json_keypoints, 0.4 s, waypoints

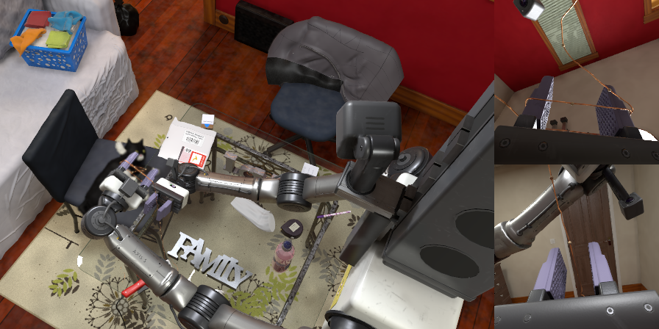R 599 44 1339, 0 91 42, 100 0 0, 30. L 639 7 1484, -1 -100 2, 83 0 56, 54. Base. Camera 191 420 2482, 19 -47 -86, -88 -46 6
{"right": {"points": [598.0, -65.0, 1288.2, 573.6, 44.0, 1338.6, 623.6, 43.8, 1338.4]}, "left": {"points": [640.4, 126.9, 1481.8, 669.7, 7.0, 1504.5, 608.6, 6.9, 1463.1]}, "base": [0.0, 0.0, 0.000]}

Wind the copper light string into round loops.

{"right": {"points": [593.4, -65.3, 1288.7, 569.0, 43.7, 1339.1, 619.0, 43.6, 1338.9]}, "left": {"points": [641.4, 127.2, 1481.8, 675.6, 6.8, 1471.9, 605.3, 7.6, 1495.0]}, "base": [0.0, 0.1, 0.000]}
